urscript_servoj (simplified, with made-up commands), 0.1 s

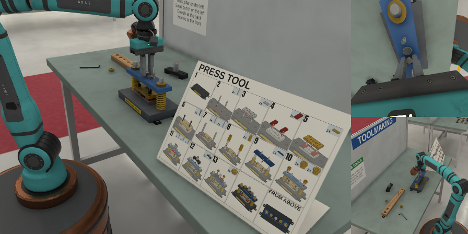R joints 57 -14 109 0 85 -124, 304 -378 1005, -1 0 -100, -92 40 0, 17. Base. Camera -567 -1053 1418, 74 47 -48, 54 -84 3
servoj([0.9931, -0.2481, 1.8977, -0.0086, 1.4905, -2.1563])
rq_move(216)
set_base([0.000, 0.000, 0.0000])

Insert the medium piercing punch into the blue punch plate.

servoj([0.9972, -0.2468, 1.8997, -0.0022, 1.4877, -2.1610])
rq_move(234)
set_base([0.000, 0.000, -0.0003])
